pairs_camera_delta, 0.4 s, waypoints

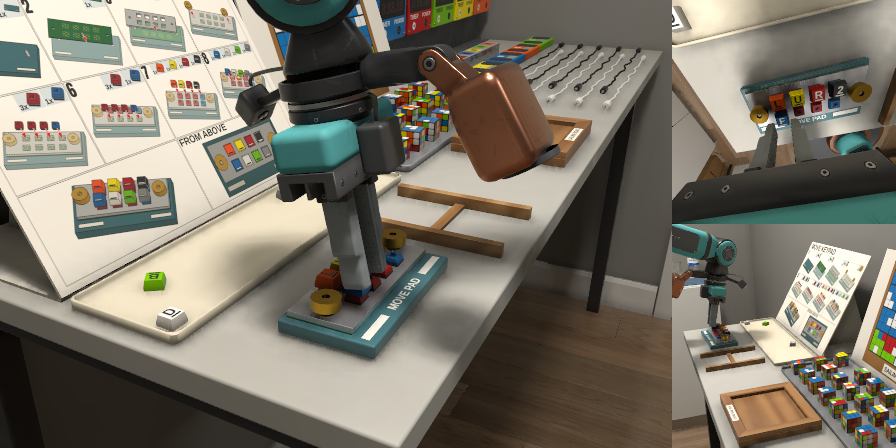R 22 32 525, 19 93 31, 46 -36 81, 20. Camera 293, -1 -92 -40

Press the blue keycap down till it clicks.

position x=+0 y=-4 z=-1 rotation rx=+0.0 ry=+0.0 rz=+0.1
